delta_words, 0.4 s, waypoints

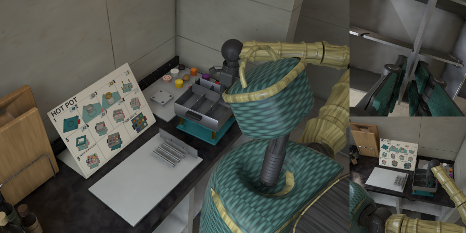R 215 956 1183, 0 100 0, 55 0 84, 15. Base. Camera 1121, 0 67 74, 100 1 0

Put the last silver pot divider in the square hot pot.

R left 34 up 41 near 37 cw 1 close 1 B500500500
